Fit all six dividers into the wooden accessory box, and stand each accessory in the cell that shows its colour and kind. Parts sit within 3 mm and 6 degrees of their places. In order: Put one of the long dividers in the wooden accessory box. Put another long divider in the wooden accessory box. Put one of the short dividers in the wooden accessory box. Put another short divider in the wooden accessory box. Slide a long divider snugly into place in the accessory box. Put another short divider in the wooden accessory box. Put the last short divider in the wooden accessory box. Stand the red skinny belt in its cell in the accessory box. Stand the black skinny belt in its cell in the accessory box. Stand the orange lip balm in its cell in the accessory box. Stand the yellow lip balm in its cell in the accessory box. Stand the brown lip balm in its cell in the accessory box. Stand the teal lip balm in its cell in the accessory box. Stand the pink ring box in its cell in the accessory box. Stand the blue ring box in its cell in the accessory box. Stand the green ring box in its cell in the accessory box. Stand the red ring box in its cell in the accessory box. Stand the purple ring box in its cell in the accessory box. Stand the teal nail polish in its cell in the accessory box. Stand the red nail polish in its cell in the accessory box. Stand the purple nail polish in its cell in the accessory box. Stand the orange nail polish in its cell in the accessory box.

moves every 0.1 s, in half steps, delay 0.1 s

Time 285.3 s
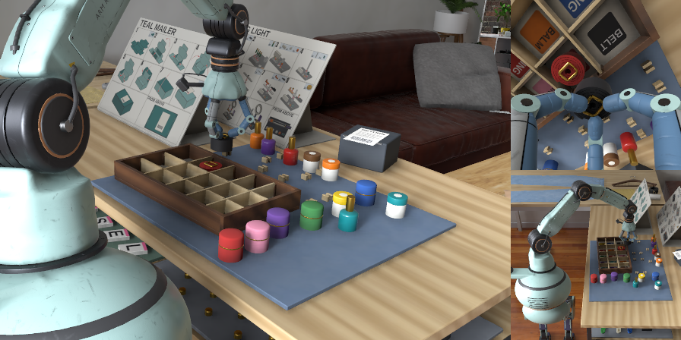C521 R487605574502600499547500588021t500481632i516509632m484509633e450499508

R436512511500534500500
R459512506500522502500
R479510503500512502500
R492508501
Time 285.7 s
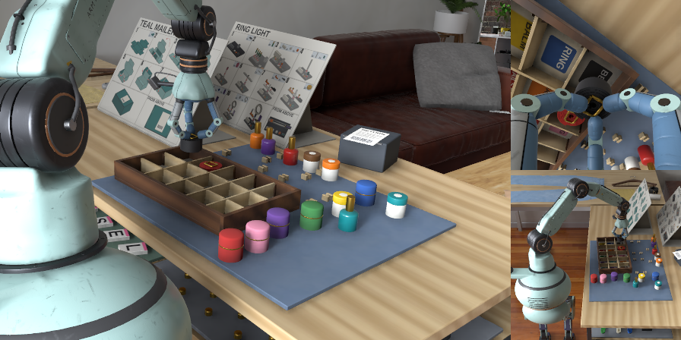C521 R472607576502600498568500573021t500481632i516509632m484509633e443498509

hold
R500500500
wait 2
R500500502500500498500
hold
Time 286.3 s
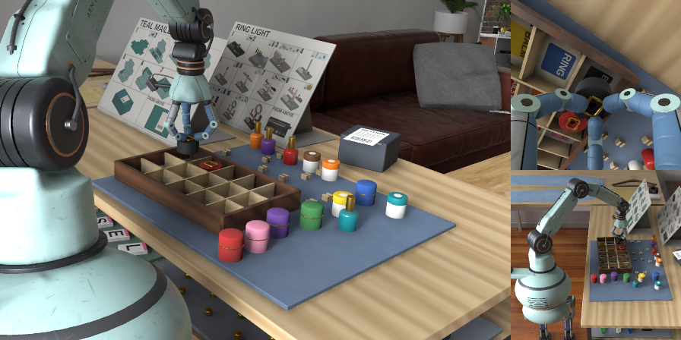C521 R471609577501600498570500571021t500481632i516509632m484509633e443499509

R500504502498500498500
R502510500t500506496m509494493
R500518500500500498500
R500526500
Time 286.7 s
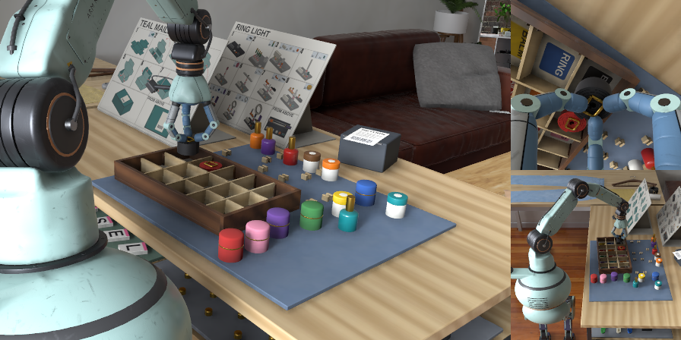C521 R471610577503600497570500571021t500481632i516509632m484509633e442500510

R500530500
R500528500
R500520500
R500514500t500505497i494497497m507495495
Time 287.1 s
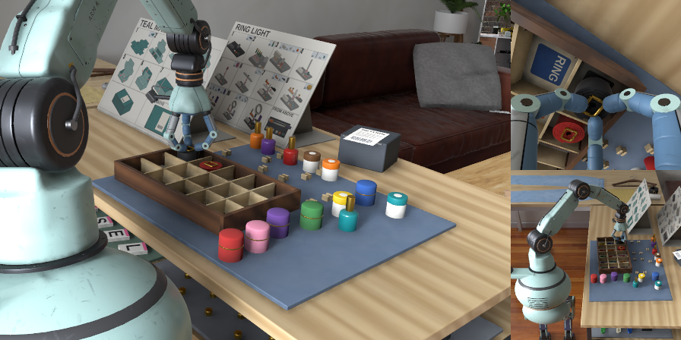C521 R471615577504600498570499571021t500481632i516509632m484508633e443502512

Rt500502499i498499499m503498499
R498504500t500499500i501501500m499501500
Rt500497500i503502500m497502500
R500500500
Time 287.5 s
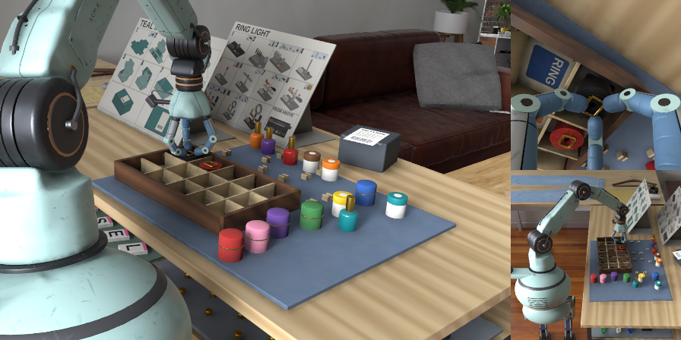C521 R471618577504600498570499571021t500481632i516509632m484509633e443503513

Rm497502500
hold
R500498500
R500492500
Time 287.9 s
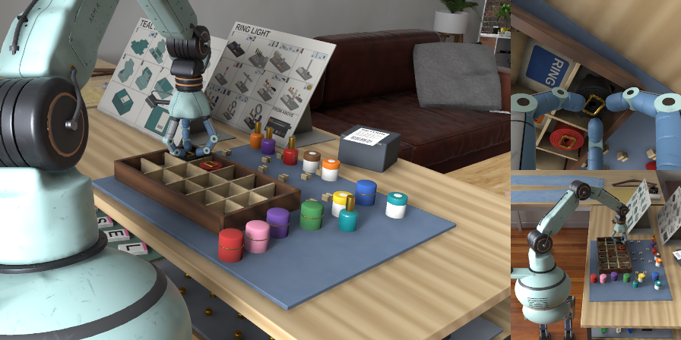C521 R471618577504600498570499571028t500478632i519510632m481511633e443503513

R500480500
R500460500500500502500
R500444500502500502500
R500438498502500502500
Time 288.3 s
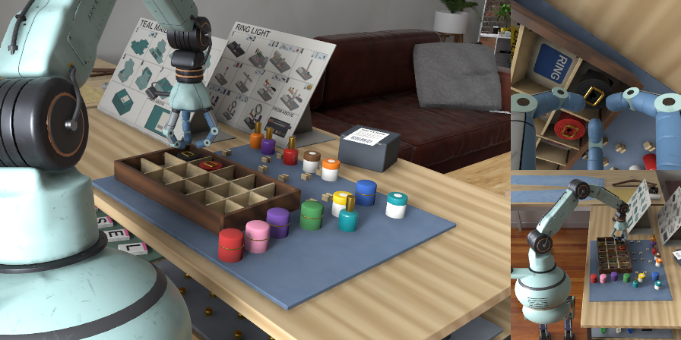C521 R471611577503600498570499571028t500478632i519511632m480511633e443501511

R500444498502500502500
R502460500
R502476500500500502500
R500482500
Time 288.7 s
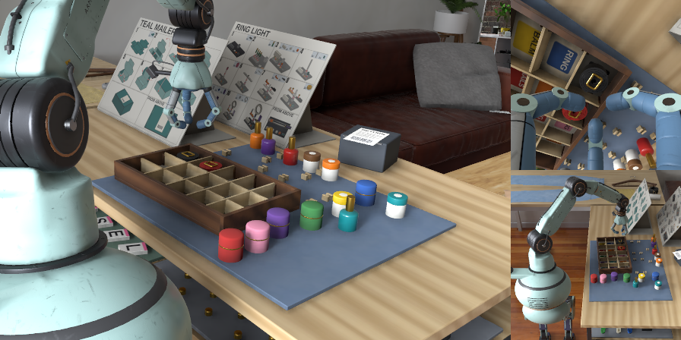C521 R471601577502600499570499571028t500478632i519511632m480511633e442496506

R500484500
R500490500
hold
hold
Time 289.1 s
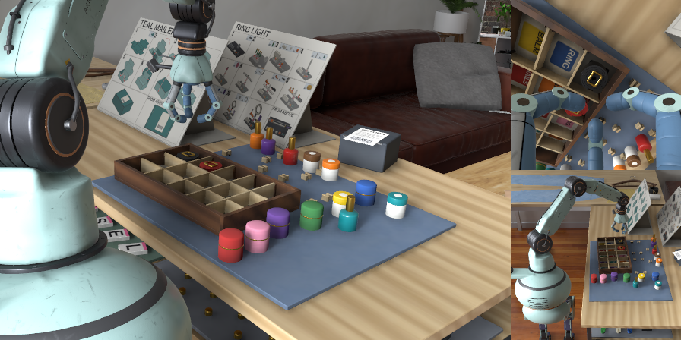C521 R471598577501600499570500571028t500478632i519511632m480511633e442495505

hold
Rt500498503i502502503m498501502
Rt500485511i513508511m488508510
Rt500468515i532519516m469518516
Rt500454511i544525511m456526511
Rt500460504i538522503m462522503
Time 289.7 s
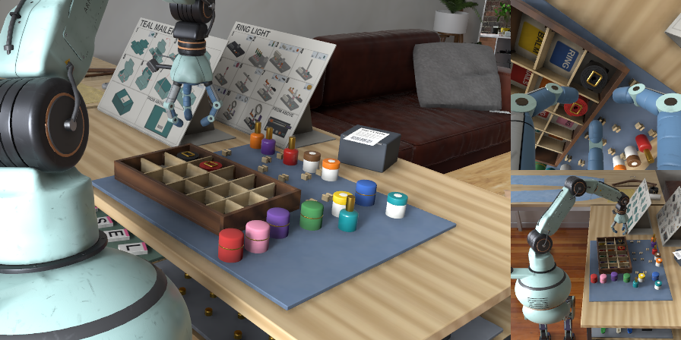C521 R471598577501600499570500571059t500462644i533519644m468519644e442495505

Rt500475499
Rt500487498
Ri503502499m497502499
Rt500497499
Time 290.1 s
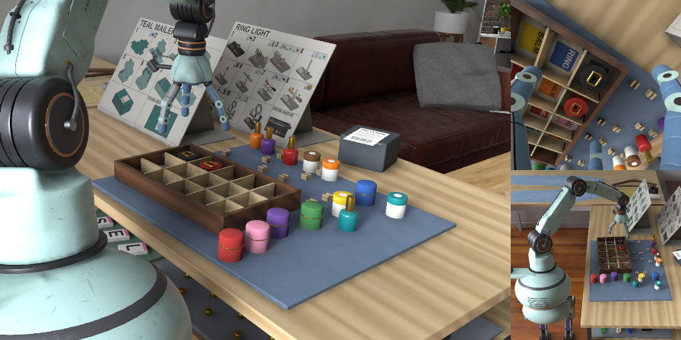C521 R471598577501600499570500571142t500421647i570540647m430540647e442495505

R502500500t500512500i490495500m510494500
R508498501502502500500t500513500m510494500
R516496500t500511499i492495499m509495499
R524496499t500506499i492495499m508495499
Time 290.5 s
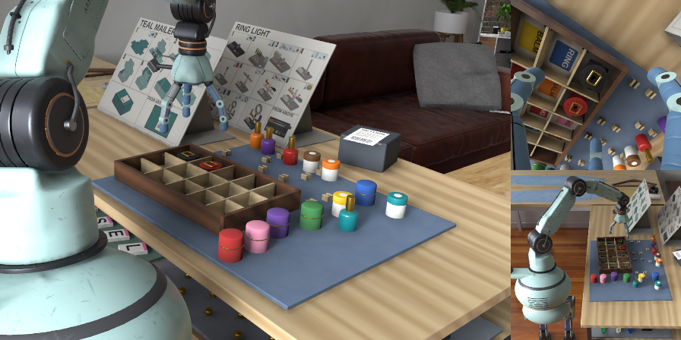C521 R472598577501600500570500571127t500429647i562536648m438536648e442495505

R533498499t500505500i492495500m509495500
R540498500500502498500t500505500i491494500m510494500
R549498499500504498500t500506500i490494500m510494500
R559500498502504498500t500507500i491495500m510494500
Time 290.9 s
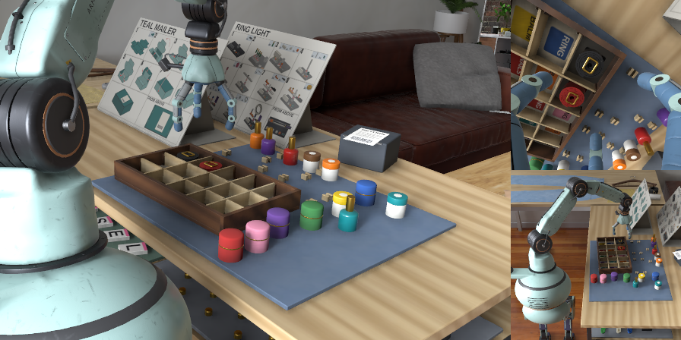C521 R479597577501600500571499570107t500436647i553531647m448530647e445495506

R565500499t500508500i490495500m510494500
R567502497502504498500t500508500i490494500m510494500
R567502497t500508500i490494500m510494500
R567502499500504498500t500508500i490494500m511494500
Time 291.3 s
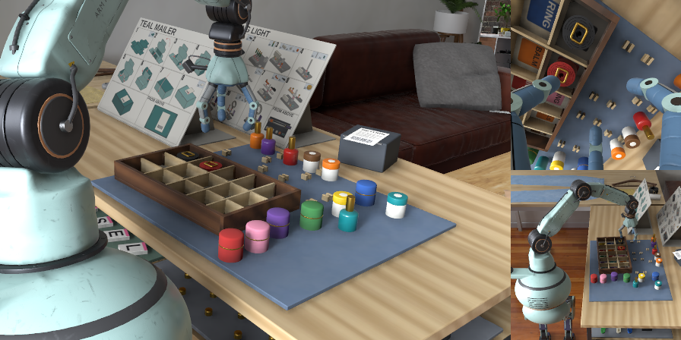C521 R492597577502600501573498568083t500446647i541524647m460523647e452498506

R567502499500504498500t500510500i491495500m505497500
R567504497502504498500t500512500i495497500m505497500
R567504497t500512500i496498500
R567506497502504498500t500502500i495497499m505497499
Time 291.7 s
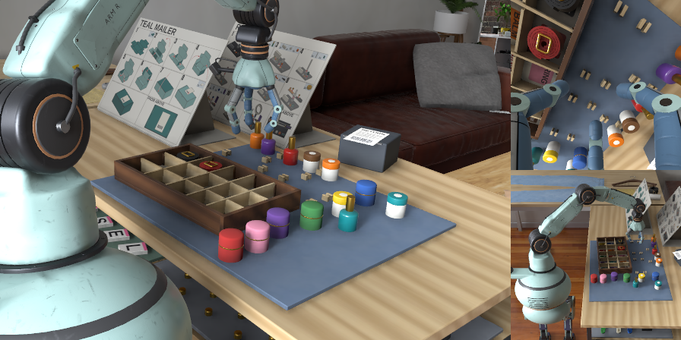C521 R507598576503600502575497566060t500458647i531518647m469518647e460503508

R565508499t500504498i491495497m509495497
R565508499502504498500t500502499i498499499m502499499
R565508499t500507499i496498499m504498499
R565510499502502498500t500499501i503502501m497502501
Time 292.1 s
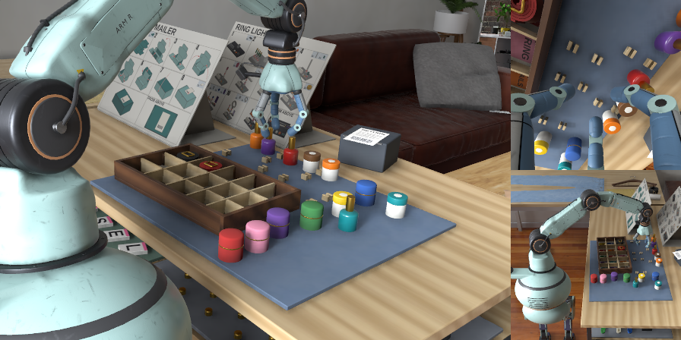C521 R522599576503600503577495564045t500464645i524514645m476514645e469509508

R565514497502504498500t500501501i504502501m496503501
R565516497502504498500
R563516499502504498500
R561518498
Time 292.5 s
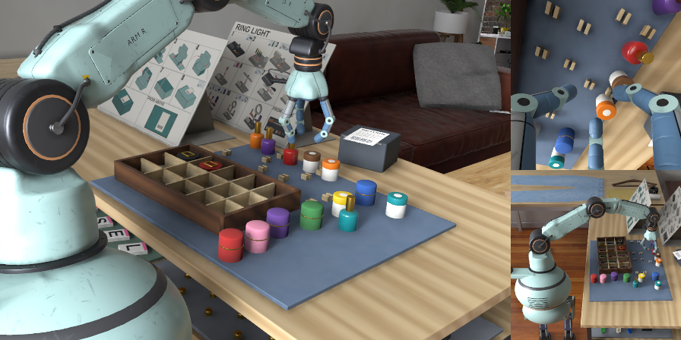C521 R536602576504600504578494562049t500466646i528516646m472516646e478518509

R555522500500502498500
R542524500500502498500
R528522500502502498500
R518520499
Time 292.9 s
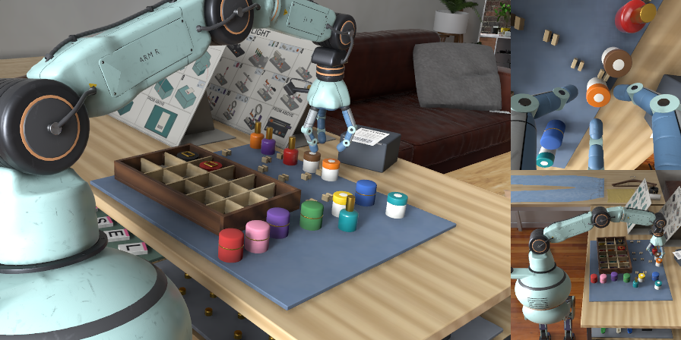C521 R548607576505600505579493561050t500467646i528516646m472517646e486531509

R514516500
R508514501
R504510501
hold
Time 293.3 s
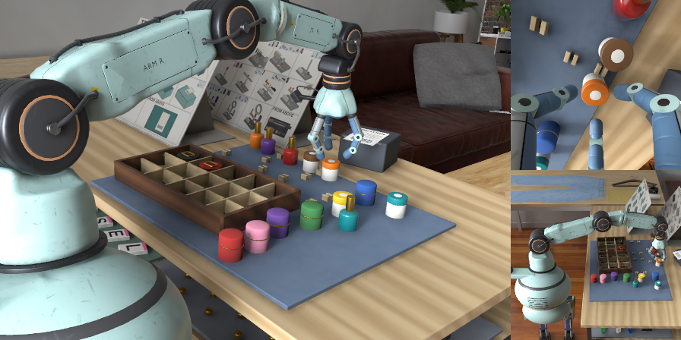C521 R551611576505600505579493560050t500467646i528516646m472517646e489536509

R500500500
hold
hold
R500512502
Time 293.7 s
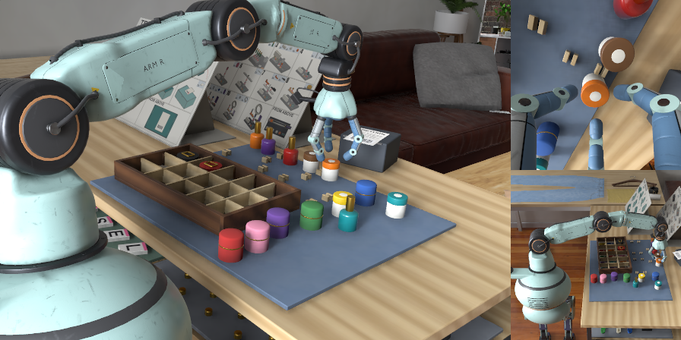C521 R551611576505600505579492560050t500467646i528516646m472517646e489536509

R500522502500502500500t500505500i496498500m504497500
R500522502m508495500
R500518500t500505500m503498500
R500512500t500505500i496498500m504498500
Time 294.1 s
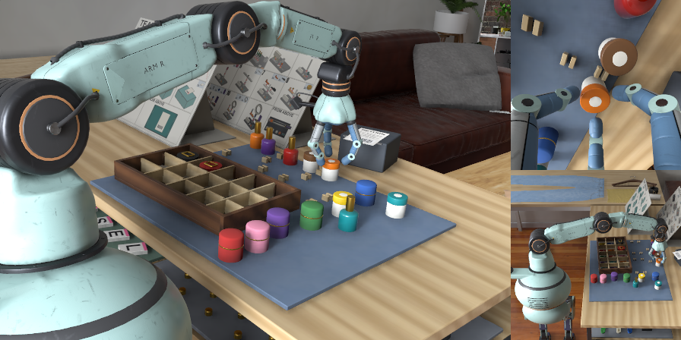C521 R551614576505600505580492560043t500471646i526515646m475515646e489538510

R500506500t500504500i496498500m502498500
hold
R500502500t500504498i495497498m506496498
Rt500510496i488493494m513493494
Rt500513494i485491492m516491492
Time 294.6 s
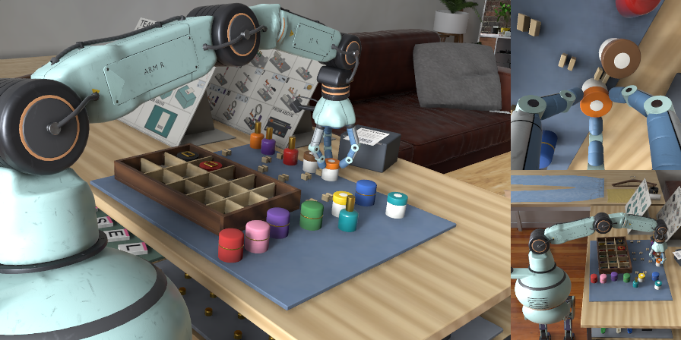C521 R551616576506600505580492560036t500475646i523513646m478513646e489538510

Rt500512495
Rt500510496i488493495m513492494
R500498500
R500490500i487493495
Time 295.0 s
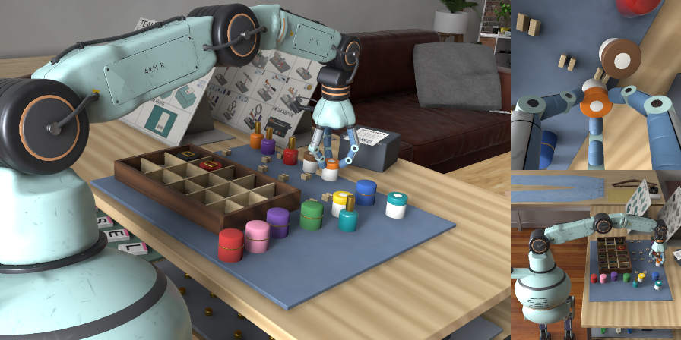C521 R551616576505600505580492560033t500476646i522513645m479513646e489539510

R498478500
R488458496500502500500
R473444492500506500500
R442448484500514500500t500511496i486492494m514491494
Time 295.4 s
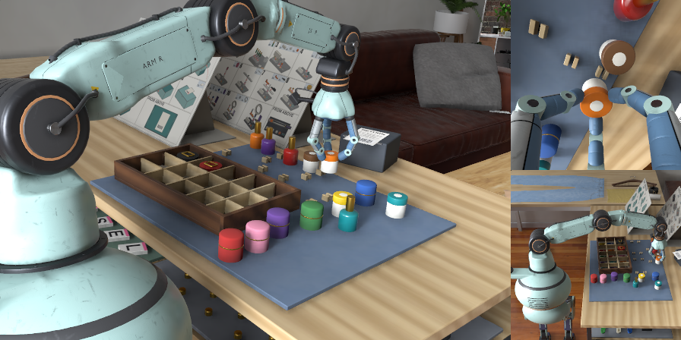C521 R549610576506600505581492559033t500476646i522513646m479513646e488534509

R413460474498522500500t500510496i487493494m513492494
R400472468498526500500t500512496i485491493m516491493
R394480465500526502500t500514494i483490491m518490491
R396488465500524502500t500515493i481489490m520488489
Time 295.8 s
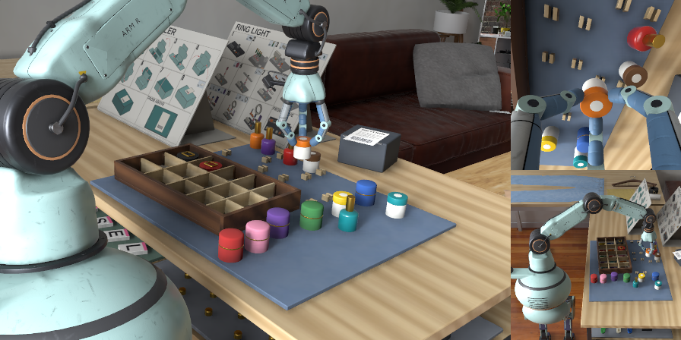C521 R530602570507600504589492545033t500476646i522512646m479513646e474510506

R392492467498526502500t500515494i482490491m519488490
R392494467498526502500t500514494
R396496467500526502500
R396500467500526502500
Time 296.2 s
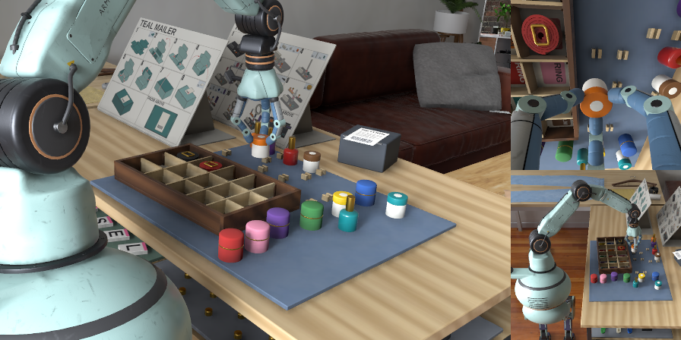C521 R507600562508600503596492527033t500476646i522512645m479512646e458495501

R396502467498526502500
R398504467498524500500
R401508470500524500500
R417510474500522502500t500512495i485492493m515490492
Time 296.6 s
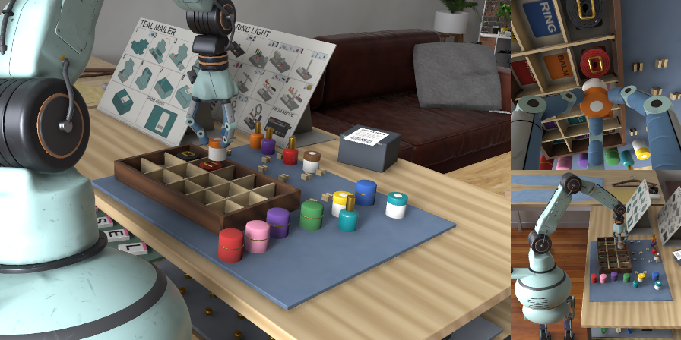C521 R485600555509600501599491508033t500476646i522512645m479512646e444486495

R434512479500516502500t500510496i487493495m513492494
R459514488500510502500t500512495i485492493m516491492
R478512495t500510496i488493495m513492494
R492508499498502500500
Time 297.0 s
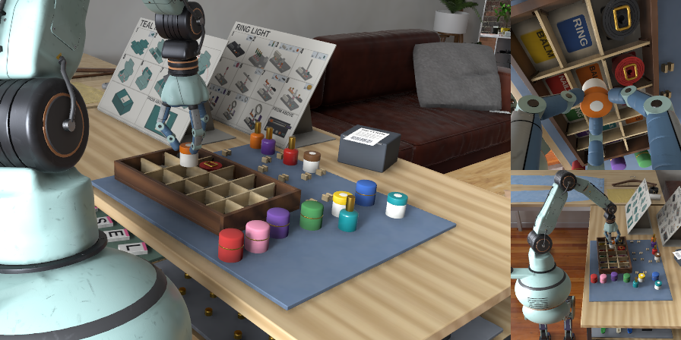C521 R472603551508600501600492497033t500476646i522513646m479513646e437482492

R498502500
hold
hold
R500500500500500502500
R500502500
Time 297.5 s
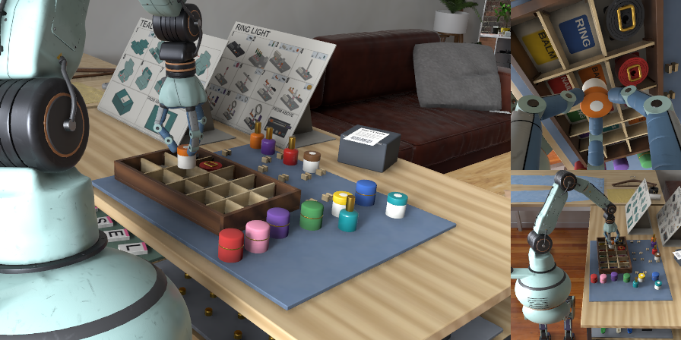C521 R472604550509600500600491497033t500476646i522512646m479513646e437483492

R500506500500500502500
R500510500500500502500
R500520500500500502500
R500528500
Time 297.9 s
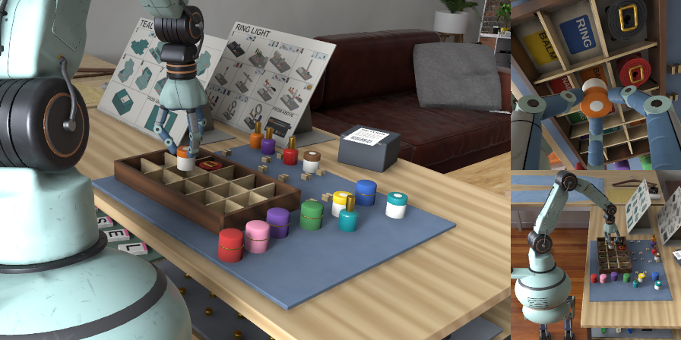C521 R471605550507600500600493497033t500476646i522512646m479513646e438483493

R500532500
R500528500
R500522500
R500516500t500507497i490495496m510494496
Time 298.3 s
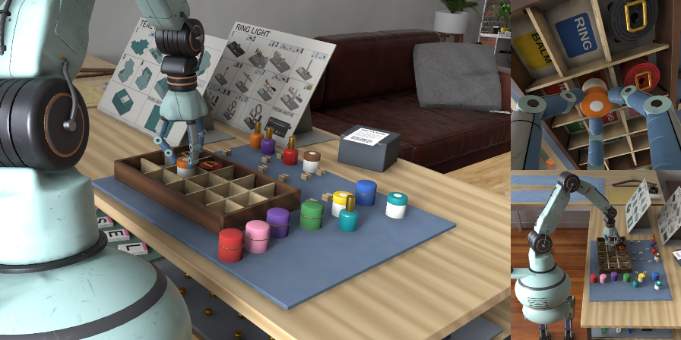C521 R471611550507600499600493497033t500476646i522512646m479513646e439486496

R500508500t500503499i497498499m503498499
R500504500t500499500i501501500m499501500
Rt500497500i503502500m498502500
Rm498501500
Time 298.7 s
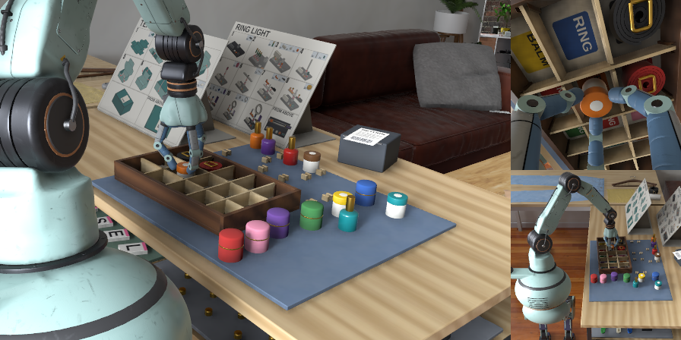C521 R471613550507600499600493497036t500475646i523513646m478513646e439487498

hold
Rt500499500
R500498500t500498500i501500500m498501500
R500490500
R502480498t500495501i504502501m496502501
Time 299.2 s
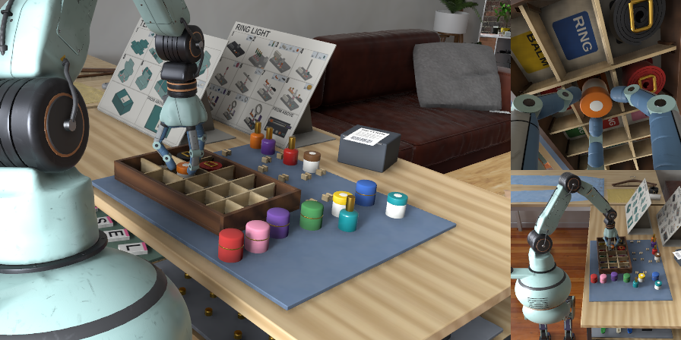C521 R471613550507600499600493497041t500471646i525514646m475514646e439487498

R517466494
R536458489
R565468481500498502500t500499500
R592480475
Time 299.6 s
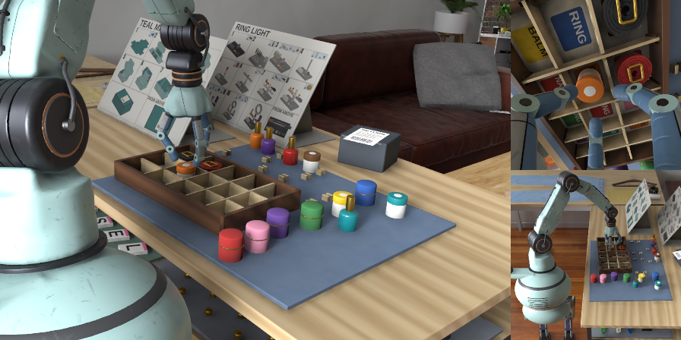C521 R475607549507600500600493497049t500467647i528516647m472516647e440484494

R605490470500498502500
R605494468500498502500
R603498470500498502500
R605500470
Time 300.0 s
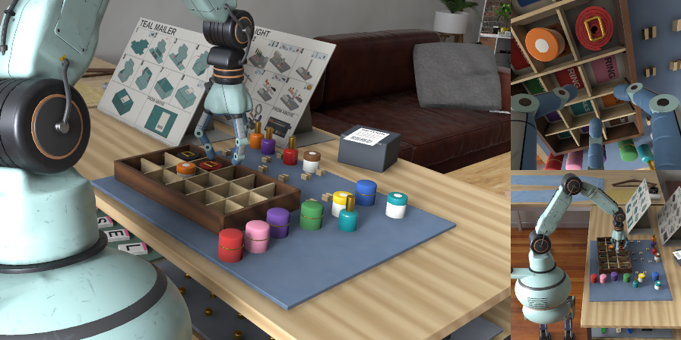C521 R496604543504600500600496498050t500467647i529516647m472516647e450485492

R605502470498498500500
R603502470498498502500
R605506468500498502500
R603508470
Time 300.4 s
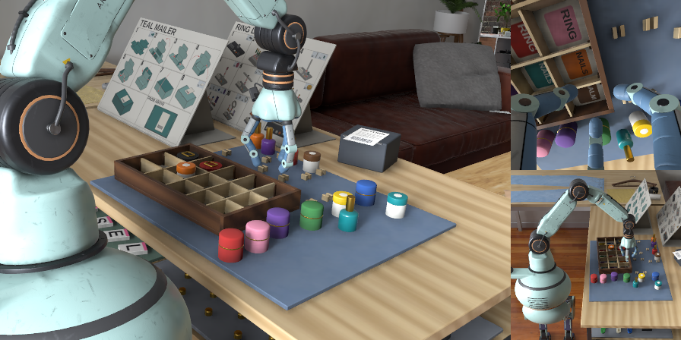C521 R517604538503600499600497500050t500467647i529516647m472516647e464490492

R601512470500498500500
R597514471
R582518475500498500500
R561518482
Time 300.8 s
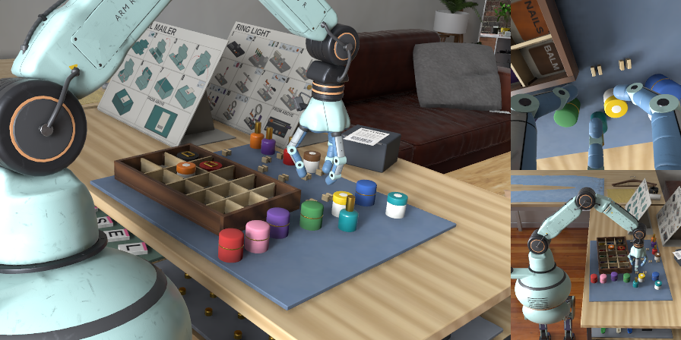C521 R542606531501600499600499501050t500467647i529516647m472516647e479497491

R538518491500500500500
R519514495
R506508499
R500504500
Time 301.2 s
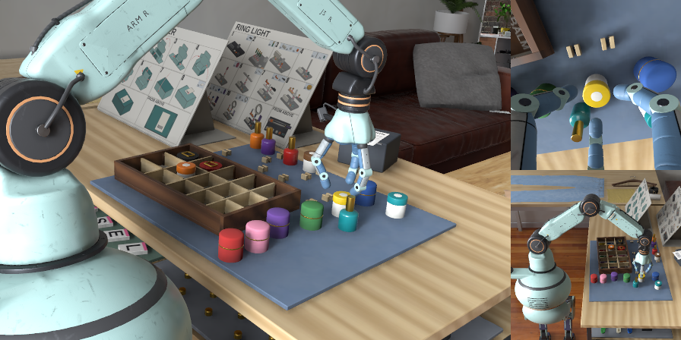C521 R551610528500600499600500502050t500467647i529516647m472516647e486503491

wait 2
R500500500
hold
R500502500
R500510500
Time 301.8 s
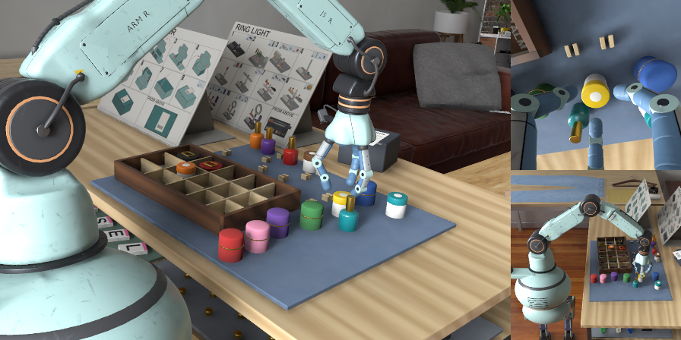C521 R551611528500600499600500502050t500467647i529516647m472516647e486503491

R500518500498500500500t500505500i495498500m505497500
R500520500
R500516502t500505500i495497500m505497500
R500510500t500505500i495497500m504498500
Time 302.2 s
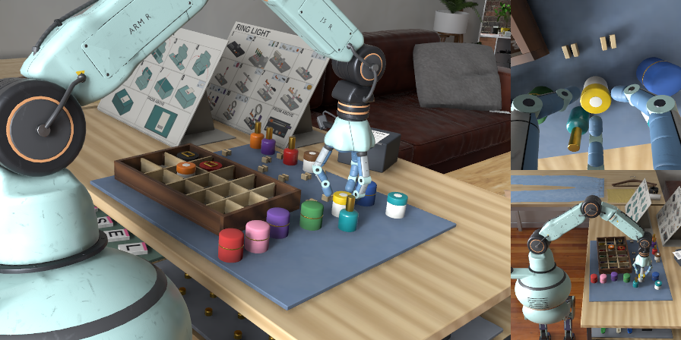C521 R551614528500600498600500502041t500471647i525515647m476514647e487505492

Rt500503500i497498499m504498499
R500502500t500508497i490494496m511494495
Rt500511496i486492494m515491493
Rt500510496i487493494m513492494
hold
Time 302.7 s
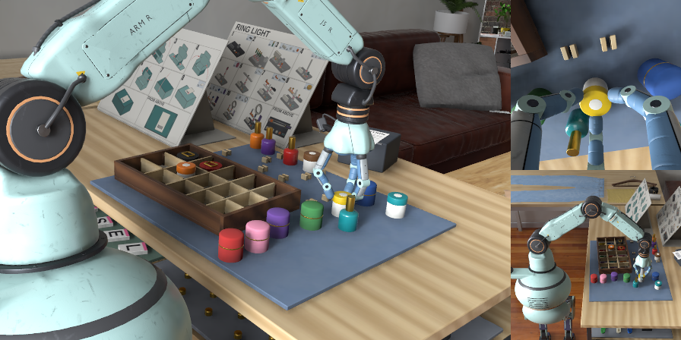C521 R551615528500600499600500502033t500475646i522512646m479512646e487506492

hold
R500490500t500508497i490494496m510494496
R498478500
R485460504
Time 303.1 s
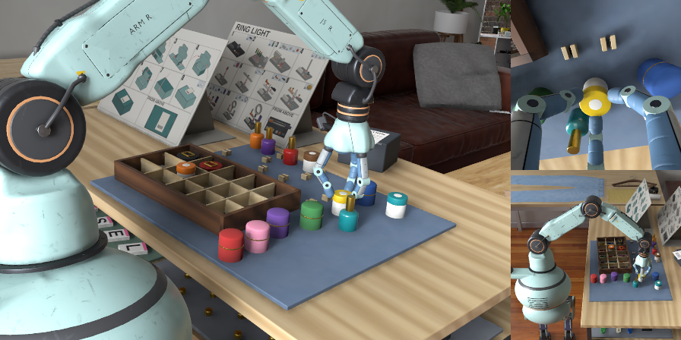C521 R551614528500600499600500502033t500475646i521512646m479512646e487505492

R466444509
R437444515500504500500
R412452522500506502500
R397464526500506502500m511493495
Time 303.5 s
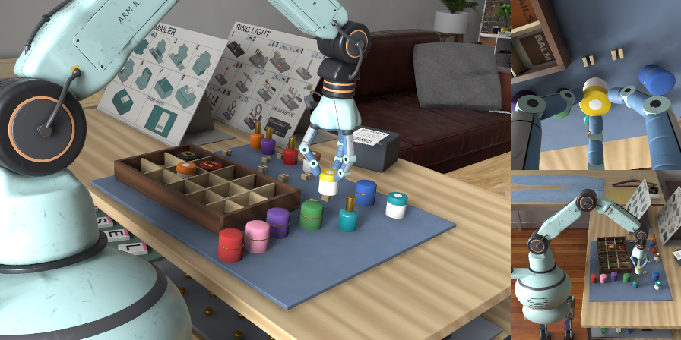C521 R541603530501600499600499500033t500475646i521512646m479512646e479497490

R395474526500506500500t500510496i488493494m513492494
R395480528500508500500t500511496i486492494m514492494
R393484527500508502500m515491493
R393488527500506502500t500511495
